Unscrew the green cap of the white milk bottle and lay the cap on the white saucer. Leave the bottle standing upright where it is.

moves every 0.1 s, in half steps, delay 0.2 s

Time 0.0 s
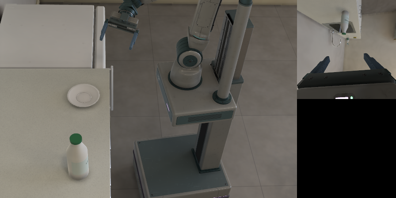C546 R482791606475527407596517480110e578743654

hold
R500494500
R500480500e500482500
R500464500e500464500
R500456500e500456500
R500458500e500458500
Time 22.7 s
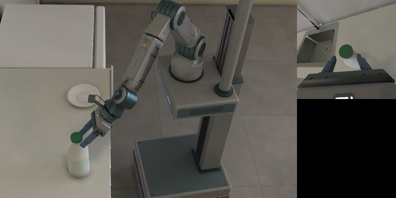C546 R456836519434569469483526595066e531751603

R498500501501500502500
R501500502501500502479
hold
hold
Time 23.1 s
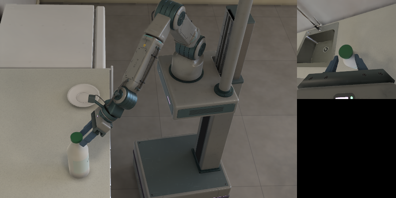C546 R456836519434568470483526595042e532751603

R498500501500500500496
hold
R500500500500500500496
hold
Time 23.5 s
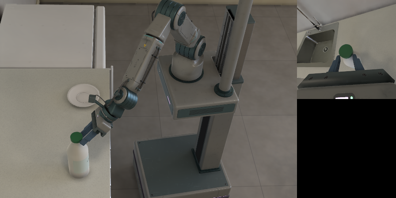C546 R456836519433568470483526595039e532751603

hold
hold
hold
hold
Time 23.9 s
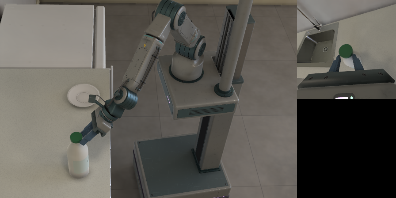C546 R456836519433568470483526595037e532751603

hold
hold
R502500499500500500495
hold
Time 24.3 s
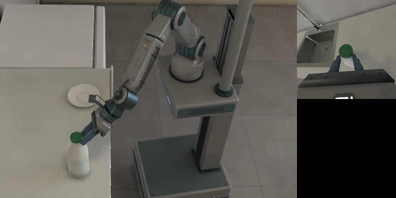C546 R456836519433568470483526595037e532751603

hold
hold
R498500501500500500497
hold
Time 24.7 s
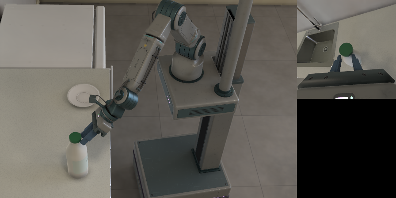C546 R456836519433568470483526595032e532751602

hold
hold
R500500500500500500537
hold
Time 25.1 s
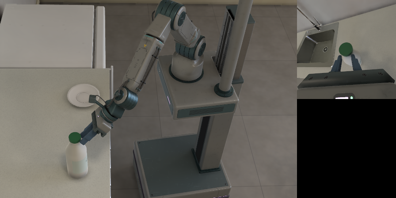C546 R456836519433568470483525595029e532751602

hold
hold
R498498501502500499500
R494498501504500496500
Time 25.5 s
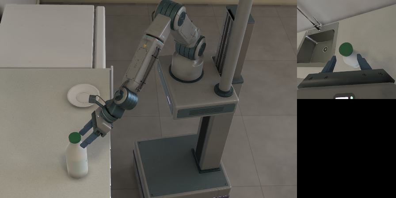C546 R456836519433568470483525595066e532751602

R487496500513498491500
R478492500525498483500
R475490499530496476496
R475490499532496475500
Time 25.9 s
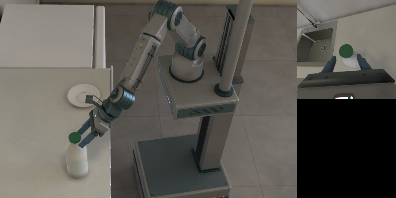C546 R454835519437573475484519597066e529752603

R479492499526496480500
R490496498514498488500
R496498502506498495500
hold
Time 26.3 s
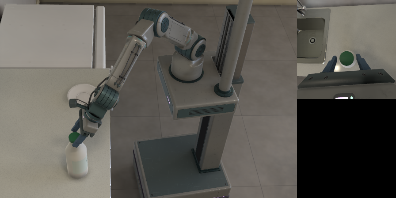C546 R450833519449585489483503599062e518760601

hold
hold
hold
R499500498501502502493
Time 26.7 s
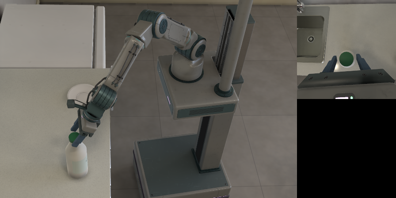C546 R449833519451587491482500598062e516761600

R499500498501502502460
R499500498500500500460
R498498501500500500490
R498498501500500500490
R500502500500500500490
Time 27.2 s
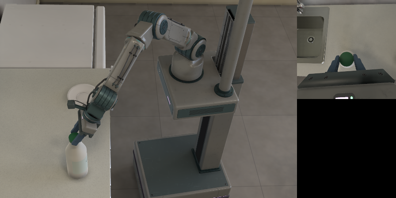C546 R449833519451587492483500599043e516761600

R500512500502500499500
R498524501
R498526501503500496500
hold
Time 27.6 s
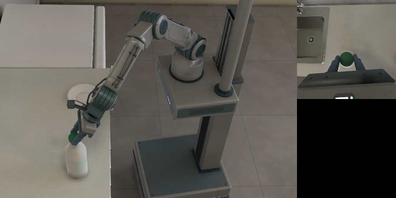C546 R449833519450586492483500599043e516762600

R498528501
hold
R498530501
R498542501504500496500
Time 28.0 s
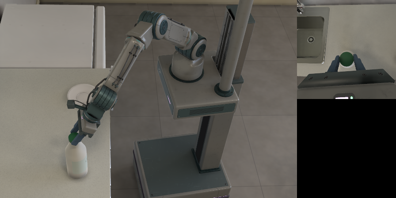C546 R449833519450586491483500599043e516762599

R496554502506500495500
R496558502
hold
hold
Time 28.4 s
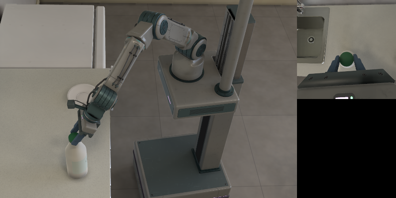C546 R449833519450586491483500598043e516762599

R496560502
R496564500
R496564500507496492500
R496564500507490492500
R496564500508482494500
R496564500508474494500
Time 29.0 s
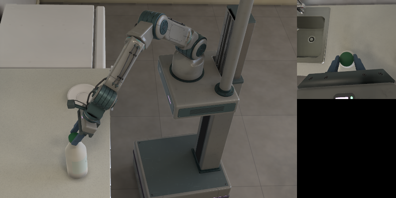C546 R449833519450586490481501598043e516762599

R496564500507470492500
R497562499507468492500
R497560499508470494500
R497560499508474494500
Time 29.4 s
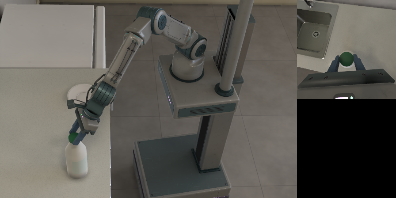C546 R449833518453586481463501593043e514760603

R496558502508484494500
hold
hold
R497558499508470494500
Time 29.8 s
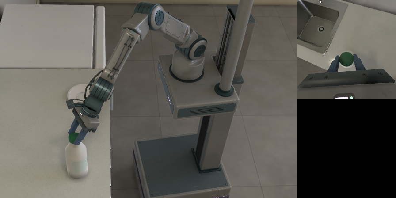C546 R449833518456586474449500586043e512759608

R497556499507442492500
R498554501505432493500e430532549
R498548501506440495500e435536544
R500526500505464497500e460522527
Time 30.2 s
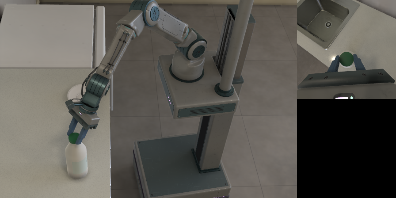C546 R449833518463586466433501574043e508759613

R500504500502486499500e488504513
R502500499
R500498500500500500519
R500498500500500500500
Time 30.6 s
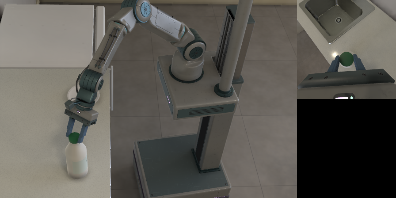C546 R449833518474586457415500552043e501761621

R500500500
hold
hold
R501500502504510498500
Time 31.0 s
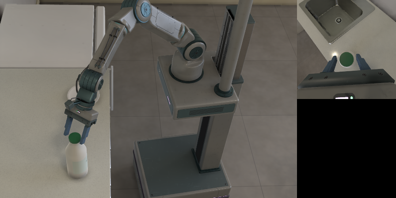C546 R449833518474586457415500552062e501761621

R499502503509524495500
R500502500514548488500
R499502503520570481500
R500502504520582477500
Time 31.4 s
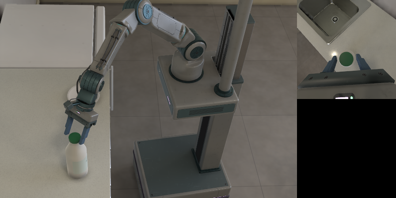C546 R449833518471589464422500562062e503761618

R502502504516588474500
R502502504511590472500
R502504504505588475500
R504504503502588477500
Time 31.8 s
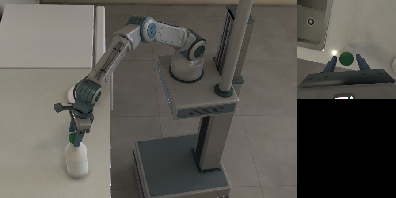C546 R450833519476597493473501596062e506769602

R504500503498588479500
R503500501494588483500
R501502502493588486500
R501500502494588492500
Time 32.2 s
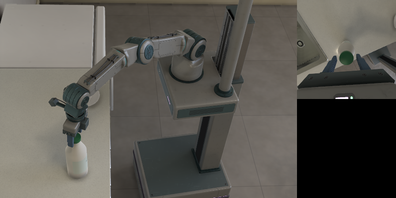C546 R450834519493600503538500593062e505784590

R500500500496588497500
R500498500500588500500
R500500500500588500500
R499502498501588502500
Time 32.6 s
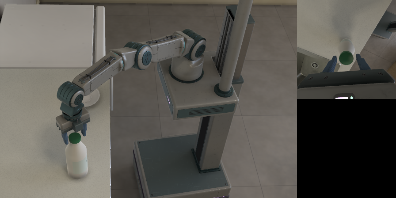C546 R451833519500600500587500550062e503790588

R498498501501584502500
R501498502500572500500
R501500502500558500500
R500500500500538500500
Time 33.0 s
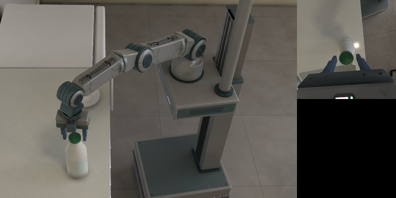C546 R450833519500600500599500489062e504791586

R500500500500518500500
R500500500500506500500
hold
hold
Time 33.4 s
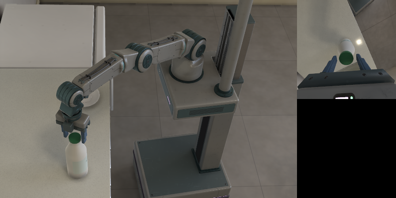C546 R451834519501600500594499466062e504791587

hold
R498500501500500500460
R498500501500500500460
R500500500500500500460
R500500500500500500490
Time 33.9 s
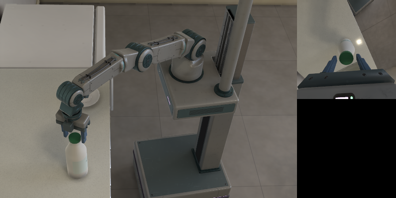C546 R450833519501600500594499465056e504790587

R500504500500500500490
R499524498502500499490
R499542498504498498500
R498546496505486497500
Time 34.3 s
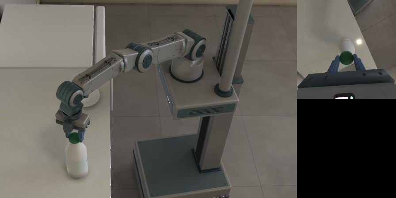C546 R450833519501600500594499465043e504791587

R496548496504470496500
R495546494503440496500
R495546494503412496500
R495546494502398495500
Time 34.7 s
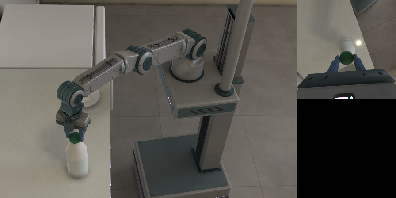C546 R451833519501600500597499475043e503794585

R495546494502394495500
R496546493502394495500
R496546493502394495500
R496546493502392495500
